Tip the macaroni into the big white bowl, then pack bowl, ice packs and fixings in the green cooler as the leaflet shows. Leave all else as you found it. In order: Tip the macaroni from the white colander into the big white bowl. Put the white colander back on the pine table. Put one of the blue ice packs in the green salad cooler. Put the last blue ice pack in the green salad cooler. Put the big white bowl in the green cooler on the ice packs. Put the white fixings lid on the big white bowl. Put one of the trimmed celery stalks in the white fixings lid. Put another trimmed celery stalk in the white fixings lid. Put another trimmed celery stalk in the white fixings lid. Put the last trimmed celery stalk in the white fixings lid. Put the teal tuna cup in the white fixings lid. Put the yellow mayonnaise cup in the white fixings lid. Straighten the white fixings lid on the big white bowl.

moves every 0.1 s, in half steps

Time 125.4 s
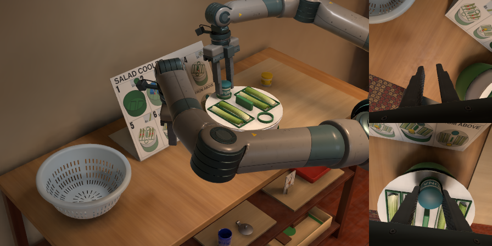C536 R544745632512598487573500568046e618682669 L501743559503598520512479597025e530678461

R503500497500500500510
hold
hold
hold
R504498499
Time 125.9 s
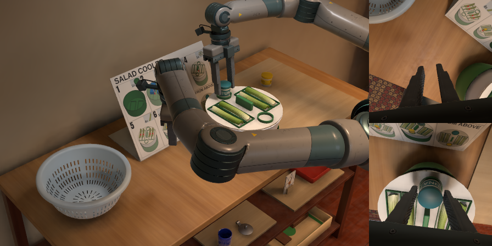C536 R544745632513598487573500568056e618682669 L501743559503598520512479597025e530678461

R504482499
R504460500500500500507
R510436509e490474480
R519426523501500502500
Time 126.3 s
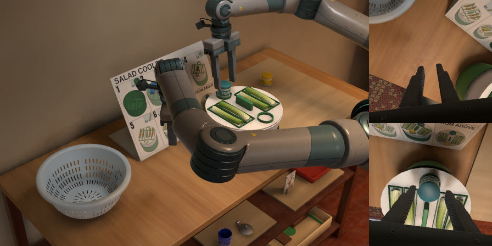C536 R544738633513598487573500568063e619678669 L501743559503598520512479597025e530678461

R542444559503500503500
R562474592504500505500
R573508616504500505500
R578530622504500505500
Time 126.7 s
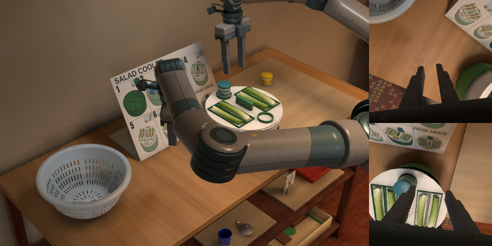C536 R554734649510599489573501568063e630674678 L501743559503598520512479597025e530678461

R577548619506500504500
R575556615506500504500
R575560613508500503500e567544552
R575560613506500504500e567544547
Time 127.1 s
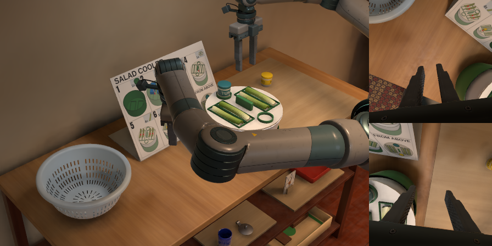C536 R567743669507599492573500568063e646680691 L501743559503598520512479597025e530678461

R575562613506500504500e565544542
R573562614506502504500e565546537
R573562614506502504500
R572560612506500504500
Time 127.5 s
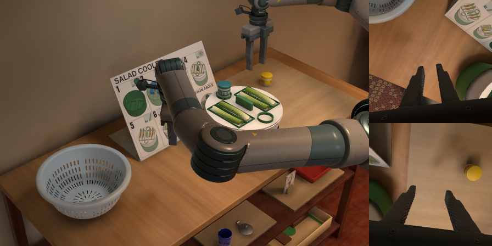C536 R579754690504600495574500568063e663685700 L501743559503598520512479597025e530678461

R571560608506500504500
R567556605506500504500
R561550593506500504500
R553542578506500504500
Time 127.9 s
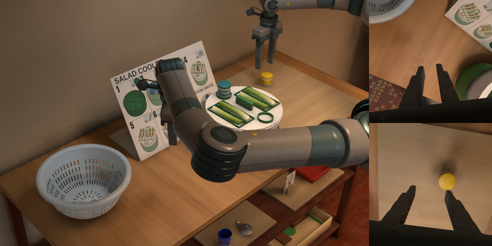C536 R590763708501600498574500568063e677692705 L501743559503598520512479597025e530678461

R542534561
R532526546505500502500
R519516527
hold
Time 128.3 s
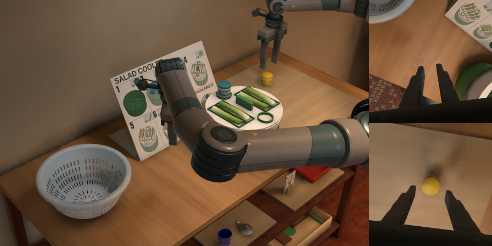C536 R595768716500600500574500568063e684695706 L501743559503598520512479597025e530678461

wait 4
R500498496
hold
R499498496
hold
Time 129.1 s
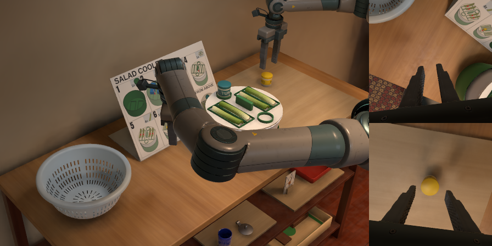C536 R595768716500600500574500568063e684695706 L501743559503598520512480597025e530678461

R500500496
hold
hold
R501516497
R500534496e464516494
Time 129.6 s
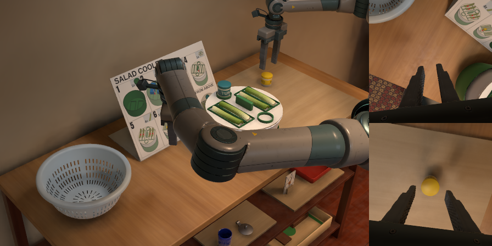C536 R595769716500600500574500568063e684695706 L501743559503598520512479597025e530678461

R502554495500502500500e462528495
R502562495
R502562495
R501556497500500500500
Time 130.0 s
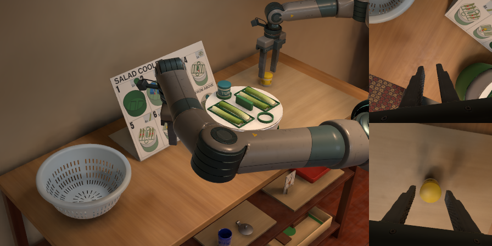C536 R595779716500600500574500567063e683699706 L501742559503598520512479597025e530678461

R503546497
R501536497
R500522496500500500500
R500510496500500500497
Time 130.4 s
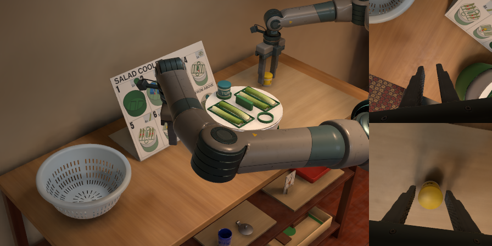C536 R595785715500600500574500567062e682702706 L501742559503598520512480597025e530678461

hold
R501500497500500500497
hold
R503500497500500500497
